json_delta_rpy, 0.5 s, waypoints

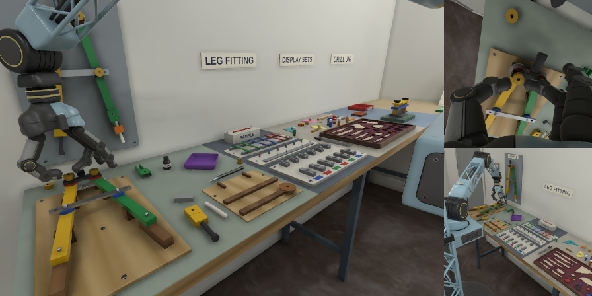R 782 473 67, 1 -2 -100, 22 -98 2, 22, tips 0 -24 158, 30 97 176, 0 21 160, -30 97 175. Camera 140 532 297, 71 -63 -33, -67 -74 -4

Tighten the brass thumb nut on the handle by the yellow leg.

{"arm": {"position": {"x": -31.3, "y": 3.3, "z": 1.9}, "rotation": {"roll": -0.2, "pitch": -0.1, "yaw": 56.7}, "grip": 0.18, "thumb": {"thumb_x": 0.0, "thumb_y": -2.0, "thumb_z": 0.0}, "index": {"index_x": 0.0, "index_y": 27.5, "index_z": -17.9}, "middle": {"middle_x": 0.0, "middle_y": 3.5, "middle_z": 0.0}, "ring": {"ring_x": 0.0, "ring_y": 26.6, "ring_z": -16.6}}}
